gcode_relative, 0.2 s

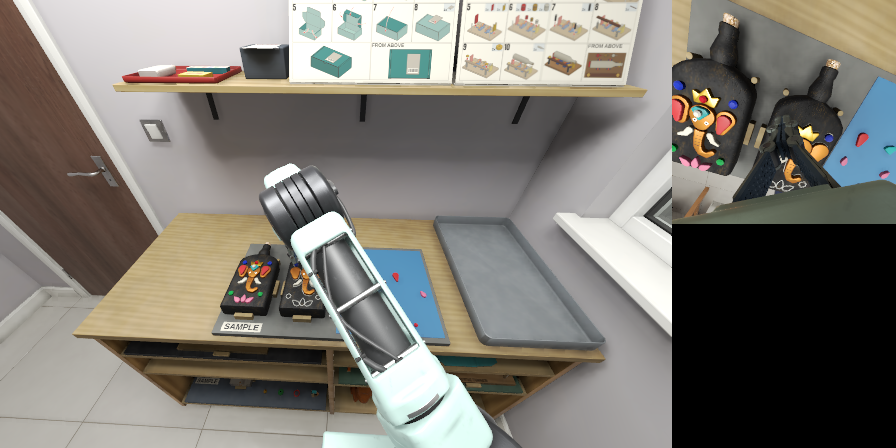R 575 310 104, -1 1 -100, 59 -81 -1, 0. Base. Camera 5 139 734, 77 4 -64, 5 -100 0

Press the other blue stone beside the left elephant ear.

G91 G1 X0.0 Y0.1 Z-7.7
